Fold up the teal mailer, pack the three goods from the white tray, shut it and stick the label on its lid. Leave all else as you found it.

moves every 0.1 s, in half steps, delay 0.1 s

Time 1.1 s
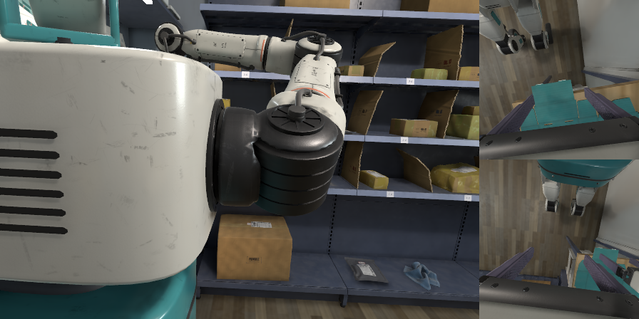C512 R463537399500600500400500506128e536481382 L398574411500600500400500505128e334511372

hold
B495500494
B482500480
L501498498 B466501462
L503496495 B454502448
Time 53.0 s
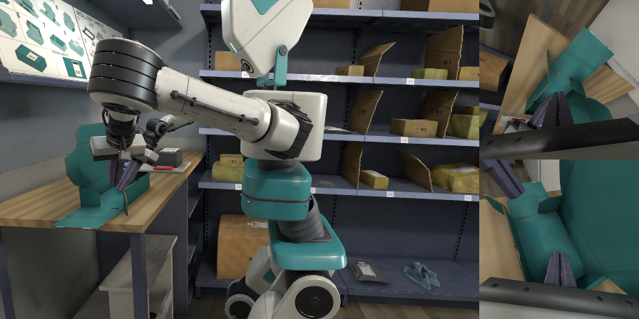C512 R396583472460583462418486555003e470508553 L408564439464582545424502435003e461494342

L554512487474456467500e485450564
L551514490474454467500
L549518491475456468500
L538538493480468475500
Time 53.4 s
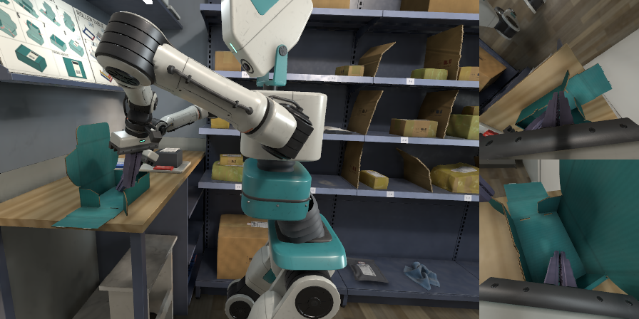C512 R396583472460583461418486555003e470508553 L421566437475595517451503413003e459484354

L524560496486480484500
L511566498494488491500e483518527
L500556496
L485540476500494496500
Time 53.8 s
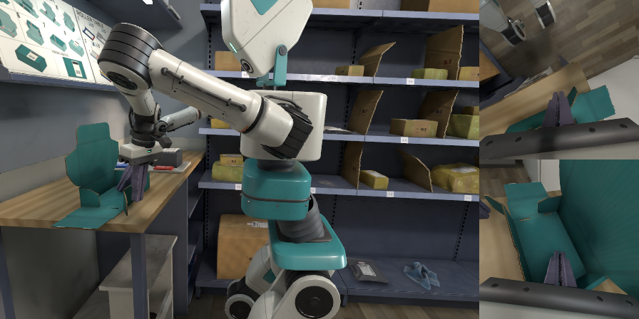C512 R396583472460583461418486555003e470508553 L426578436484598506464500407003e455485363

L468524453500490493500
L446512454500486493500
L430506472498484492500
L428504494497486493500e485516531
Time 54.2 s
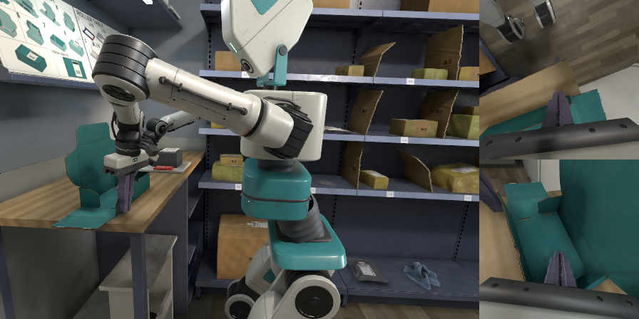C512 R396583472460583462418486555003e470508553 L417582427488599505472501404003e454490359

L434502517497486493500e482514550
L445500541497484493500e480518568
L457502560499484494500e482520581
L477502566499486494500
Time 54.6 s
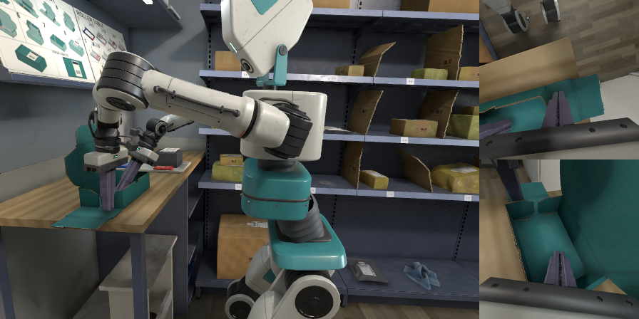C512 R396583472460583462418486555003e470508553 L404582433494600502484500401003e450494370

L498502563499486494500
L517502556499484494500
L530502545500486493500
L529502528500492496500
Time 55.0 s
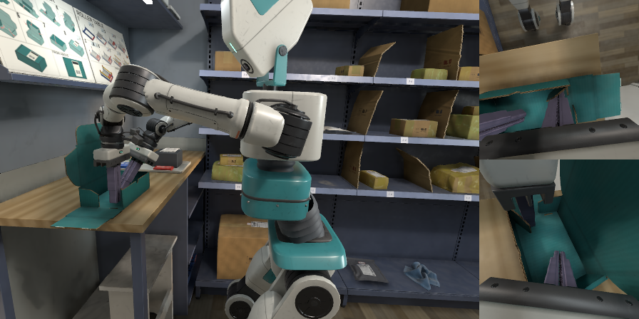C512 R396583472460583461418486555003e470508553 L406582446499600500495500400003e448498385

L519502512
L508502505
hold
hold
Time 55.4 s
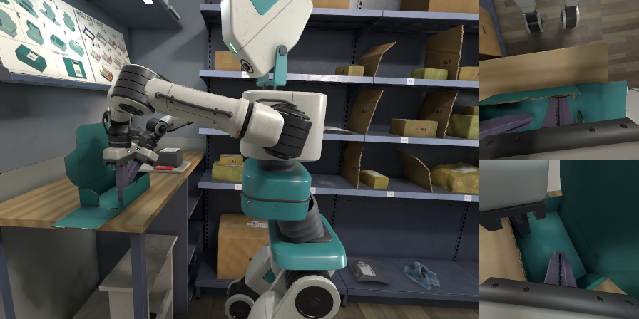C512 R396583472460583462418486555003e470508553 L409582449499600500498500400003e448497387

L477472481
L455444462500502500529e504478486
L465440466501512503500e506470483
L486450477501528506539
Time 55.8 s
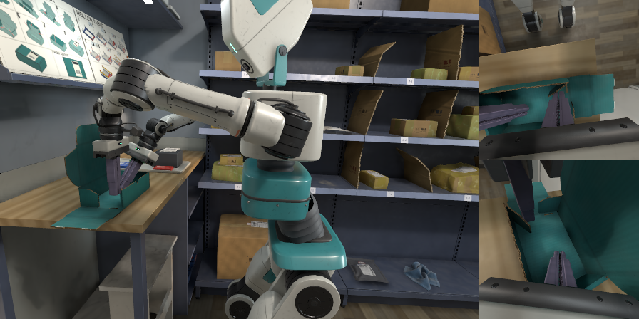C512 R396583472460583462418486555003e470508553 L404574444499600500496500400003e449495385

L494456461501546510500
L489462431503560514540
L481484403502568515520e523486389
L476504385502568515505e530504379
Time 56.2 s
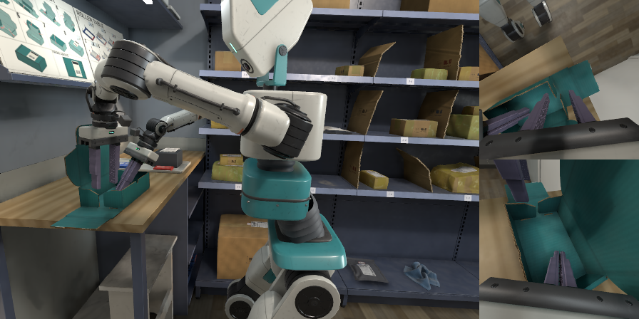C512 R396583472460583461418486555003e470508553 L402565432490599504459500409052e451489372

L476512378503568514500e538520377
L478516379503568514500e546530383
L478526389503562514500e543540402
L481542407501552513500e537540427
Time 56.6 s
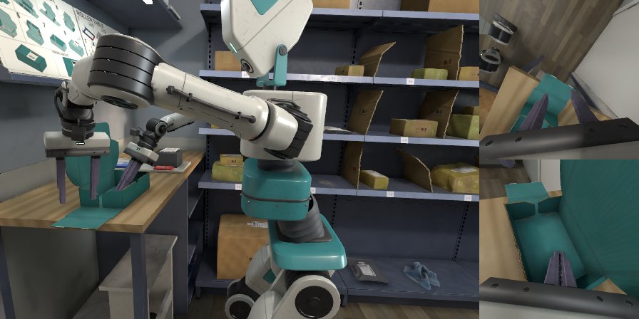C512 R396583472460583461418486555003e470508553 L398567406483598514419494441056e460493345

L488572440500532507500
L494594472498516503500
L495584490499506502500
L497560498
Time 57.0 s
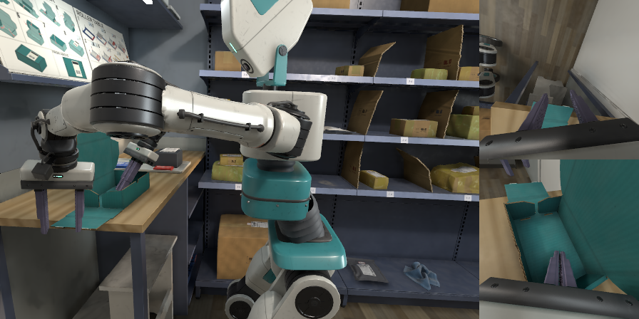C512 R396583472460583461418486555003e470508553 L396583394481597518409490460056e464502335

L497532501
L499512502
hold
hold
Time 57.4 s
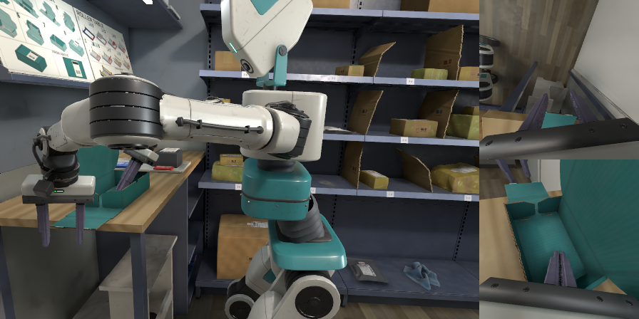C512 R396583472460583461418486555003e470508553 L396589394481596518409490460056e464506335

hold
hold
L497502501
L494504501
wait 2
L498502499
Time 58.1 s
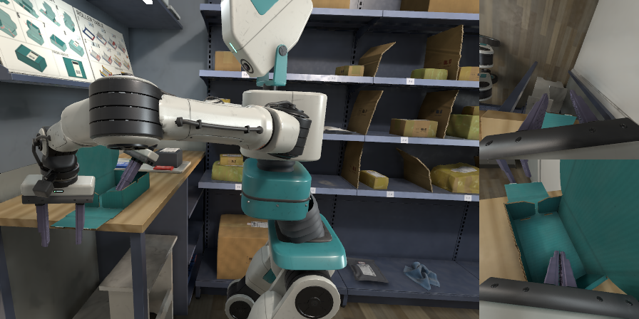C512 R396583472460583461418486555003e470508553 L396589394481597518409490460056e464506335

hold
L498502503
L496502526500502500500e485494519
L493498545500504500500e478490531
L494478536
L495456523
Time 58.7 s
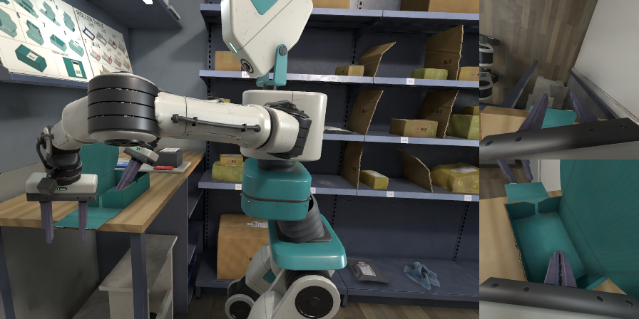C512 R396583472460583462418486555003e470508553 L395589399481597518408489461055e461505338

R502524497501500498500 L497444524503498502500
R502524497 L498440529503498507500
L500442538503496514500
L502444546503492518500e509464501
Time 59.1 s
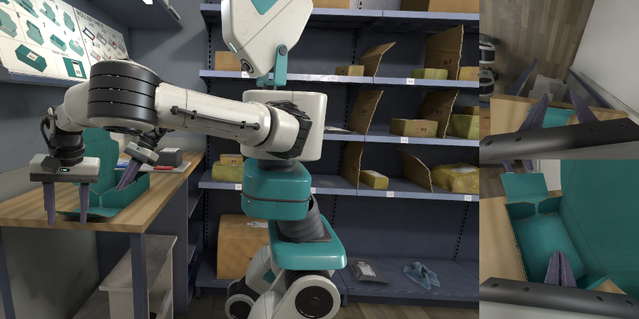C512 R396583472459583462418485555003e470508553 L395577402479596518408487462055e462500339

L502448556503492521500e504458512
L506452565499492523500e497460524
L505462570493492522500
L505472574485494519500
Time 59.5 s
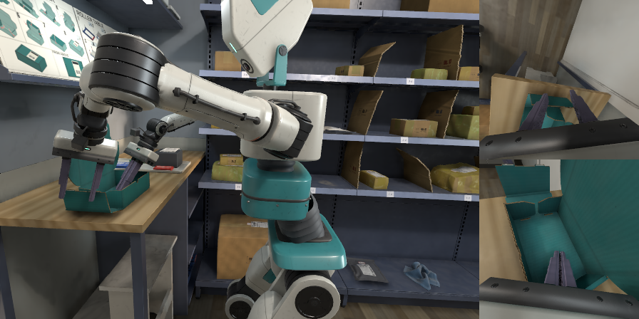C512 R396583472459583462418485555003e470508553 L396565414463591517414473457055e462492341

L505482577477494518500
L506488580470496517500
L504498579471498512500e474474630
L502508575472500506504e481488630
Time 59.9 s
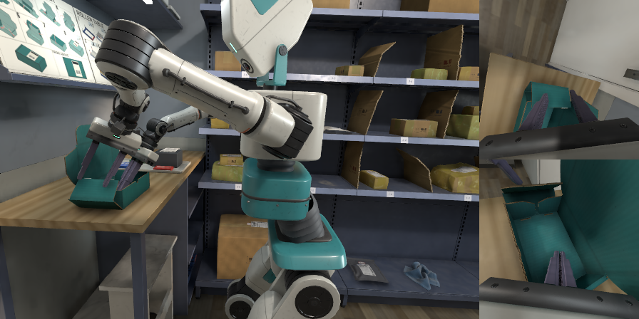C512 R396583472459583462418485555003e470508553 L397560431449586499421453459055e455484362

L499516568472500503500e489502621
L496522562476502501510e494516610
L487536546485516502500e495522561
L481548530493532503500
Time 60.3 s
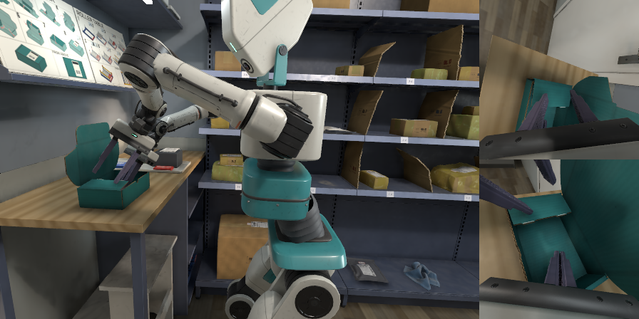C512 R396583472459583462418485555003e470508553 L398562446446582482423443470064e452484389

L477548518491540506500
R503526499 L477542509486542508500
R503532499 L479538499486536508500
R503538499 L479532484488528507500
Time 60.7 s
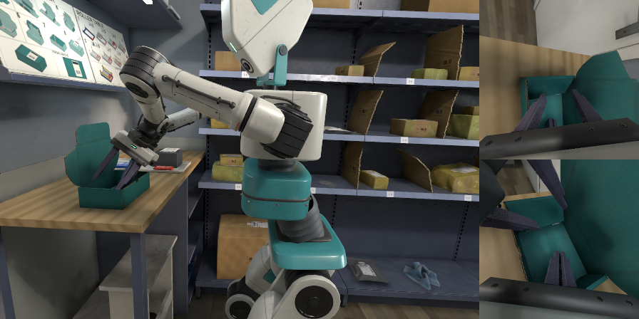C512 R396583472459583462418485555003e470508553 L394571451439579490421439497066e451489391

R503540499 L483520470492516505500
R502540504 L489510462e502490471
R504540509 L491502459
R504540517 L491500451
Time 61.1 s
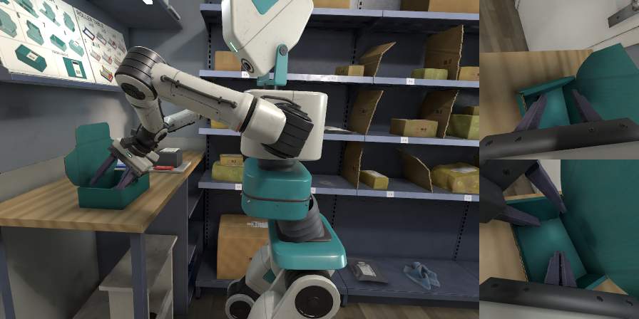C512 R395583472459582460418485555003e470508554 L392575447436576495424436511065e450489386

R504542524 L492500450
R503544528 L492504452
R504544531 L490504456
L490502460490490501500
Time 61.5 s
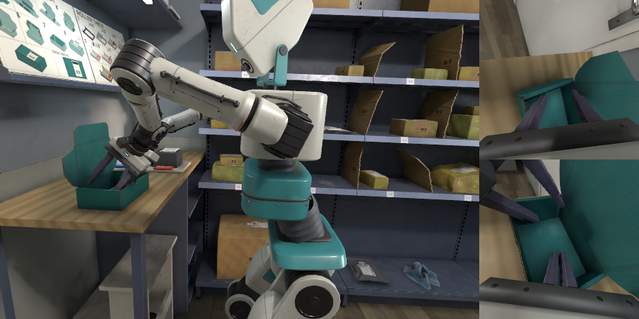C512 R395583472459581458417486555005e471509555 L392573444435576498424436510065e451487380

R504544527 L492502469491470504500
R503542521 L494502475490450505500
R504540519 L497512479491454504500
R503538518 L497524482493472503500e498516544
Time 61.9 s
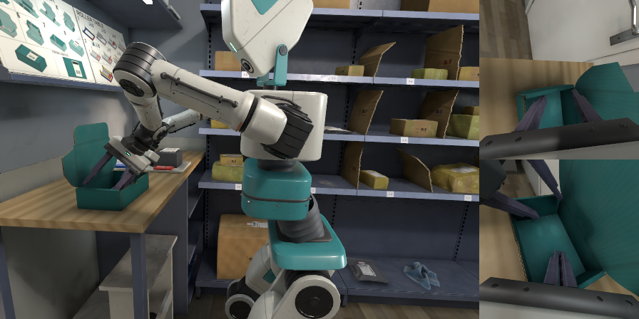C512 R396583472459581458417486555004e471509555 L392573441436575484425434495066e451488387

R504536517 L495530485494486501500e498514525
R504534517 L495534485e497516512
L496536488
R502532515 L496536491
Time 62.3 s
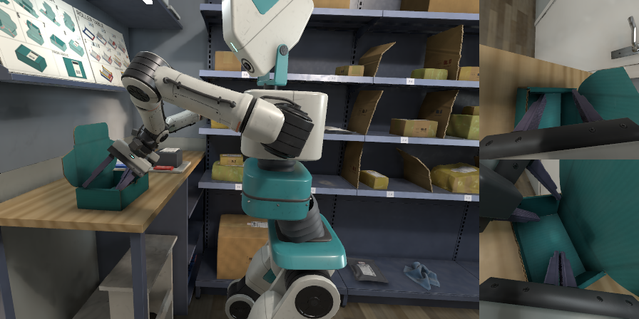C512 R396583472458581459418486555003e471509554 L392575440435572475428431487066e450491393

R502532511 L498536496
R502530508 L500532504
R501528506 L499512509
R502526504 L500494514
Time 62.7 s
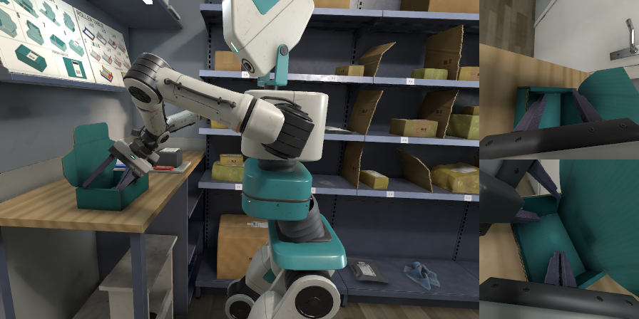C512 R396583472459582460418485555003e470509554 L391575440435571473429431487066e451491395

R502524504 L499490513
hold
hold
hold
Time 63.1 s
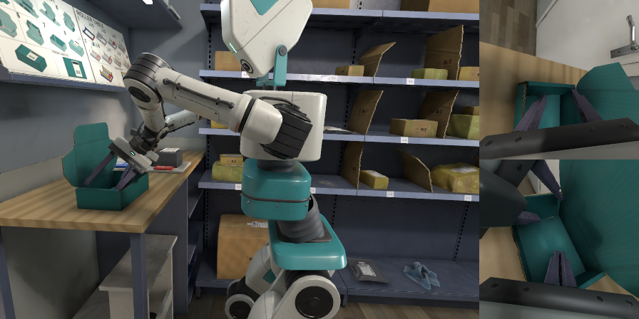C512 R396583472459582461418486555003e470509554 L392573443437573473427433488066e451491395

hold
hold
L498502499
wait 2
L498504518499526497500
R502526504 L497506534499550494500
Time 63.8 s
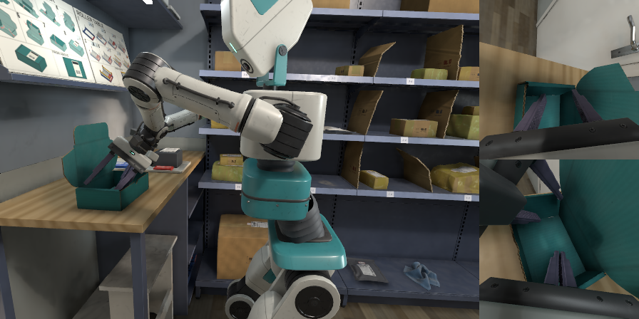C512 R396583472459583461418486555003e470508554 L392573442438574474427433487066e451490395

R502532504 L495514523500544493500e499492461
R502538504 L493520503500528496500
R501540506 L493516481501514498500
R502540508 L493508467
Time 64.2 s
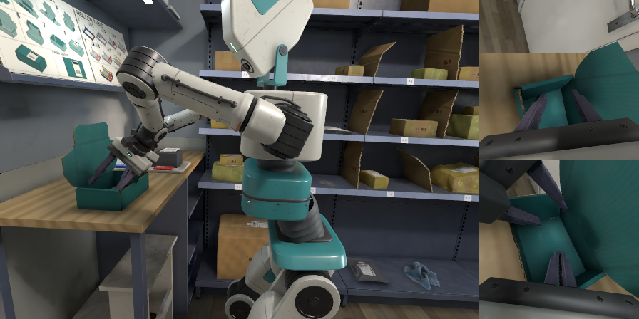C512 R396583472459582461418485555003e470509554 L392575447435576492424436510066e450489387

R502540515 L494502458
R504540524 L493496455
R503542528 L492496457496498500500
R503544533 L491494461
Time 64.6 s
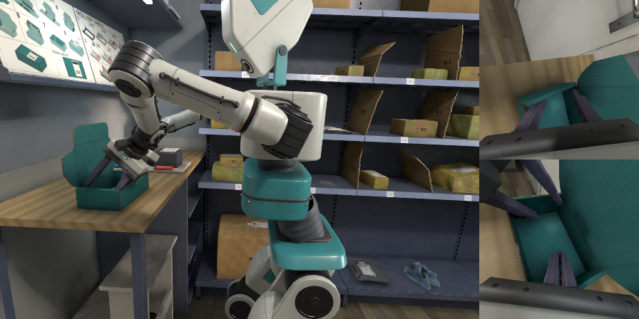C512 R396583472459581459417486555004e471509555 L392575441435576497424436511066e451488379

R504544535 L490492463
L489490465487492501500
R503544528 L493488467488470504500e501488539
R503542521 L495488471488450504500e500496571
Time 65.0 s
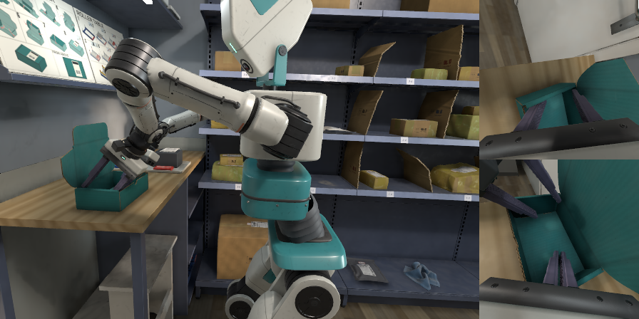C512 R395583472459580457417487555005e472510556 L391575440435576498424436508067e451488377

R503540518 L496504473488454504500
R503538518 L495520478491472504500
R504534517 L496534481493486500500
R502534515 L495544482
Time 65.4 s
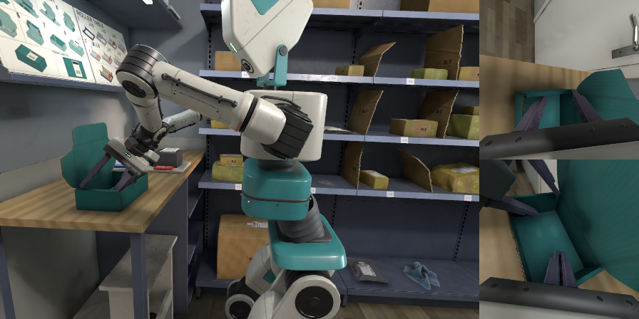C512 R396583472459581458417486555004e471510555 L391574437436574478426433488065e451489388

R502532515 L494540484
L494538487
R501532513 L495536492
R501532510 L496536500
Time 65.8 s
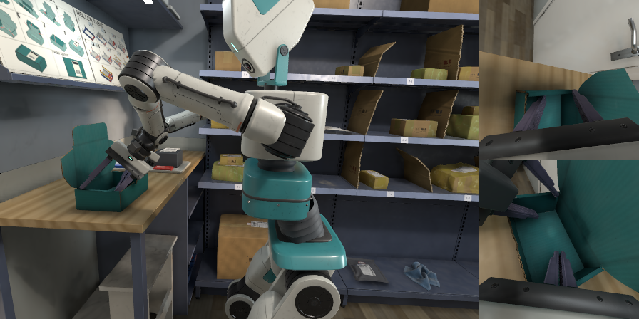C512 R396583472459581459418486555003e471510554 L391575437434572476429431488067e450490390

R502532508 L497536505
R501530506 L496532510
R500528504 L499512513
R501526503 L499492516
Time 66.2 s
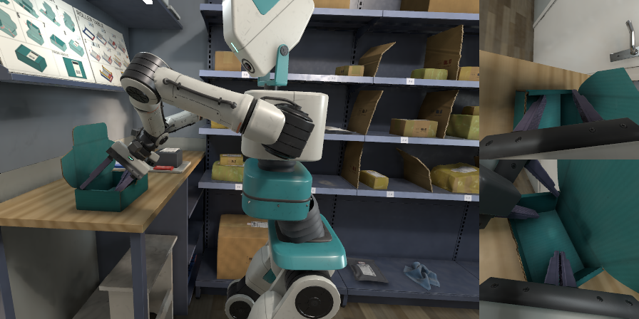C512 R396583472459582460418485555003e470509554 L391575438435571473429430488067e450491392

R501524503 L498488515
hold
hold
hold
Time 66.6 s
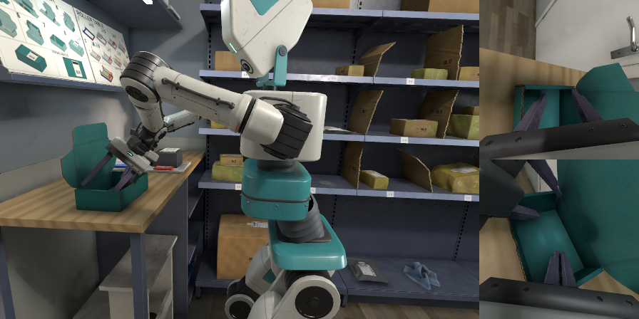C512 R396583472460583461418486555003e470509554 L391573440437573474427433488066e450490392

hold
R501520503 L506468502500500500474e508474498
R500514500 L515436502500500500464e516454494
R500498500 L519430500
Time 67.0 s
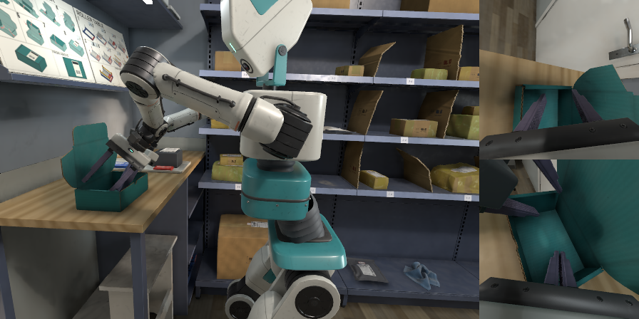C512 R396583472460583461418486555003e470509554 L392568440437573474427433488066e451488392

R499480502 L520446494
R506460506 L518464479503502492500
R514448511e516468512 L519476462506506483500
R515446514e517470514 L529478436513512468500
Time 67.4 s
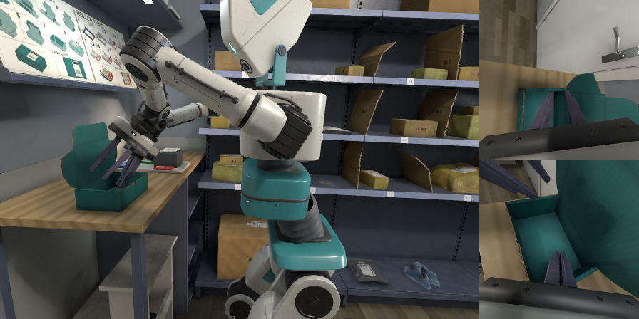C512 R397577473460584462418486555003e471507554 L397557437440577477423437488030e454480386

R514450516501502498538 L540472412518518457500
R511466524500508496500 L545466396522520450500
R506480535502516494540 L547464393522522447500
R501484558500528488540 L548466395521522449500e543528392
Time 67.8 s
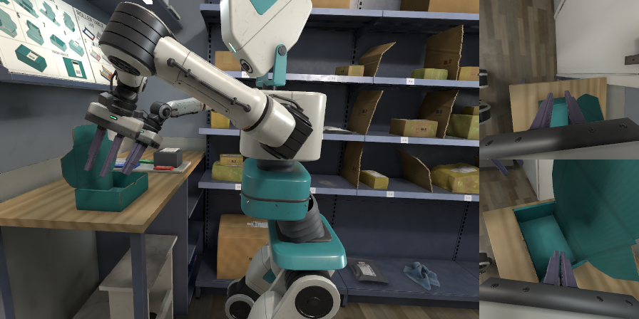C512 R399568478460584464420487559015e475501557 L406550417466594496406466493030e460480357

R497482576500538486540 L544470405520518451500e535526423
R492482587501542484540 L535476427515514462500e522520455
R486486588504542483528 L521486452509510475500
R485490590502542482500 L511494476503504488500
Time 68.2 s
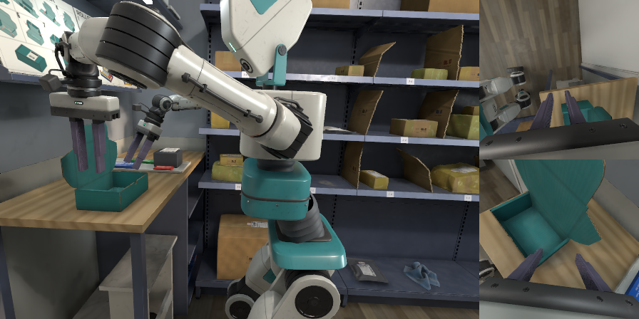C512 R398564495461589476439495579092e479498561 L414544399497599512400497503030e468485338

R485490595502544482500
R485490597503546481500 L500502500498500499500
R485492602503548481500e496482491 L498502499
R485492602503546481500e491484487
